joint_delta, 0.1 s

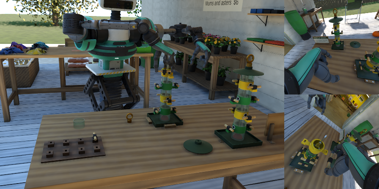R joints 112 31 -99 83 113 -54 -17, 566 -9 294, 0 0 -100, 42 91 0, 39, tips 15 10 125, 15 83 126, 7 44 64, -10 42 57, -22 41 52. L joints 73 93 -62 123 84 -50 53, 480 297 280, 8 -44 -90, -98 -19 0, 47, tips 15 -5 124, 15 -89 126, 6 -44 74, -10 -40 66, -21 -39 59. Torso joints 241. Base. Camera 1486 -736 546, -79 52 -31, 54 84 3

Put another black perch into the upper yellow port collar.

R486433526435528472441485t500507500i500494500m500500500r500500500l501499501 L502501502502502497501499t500500500i500500500m500500500r500500500l500500500 T499 B500500500
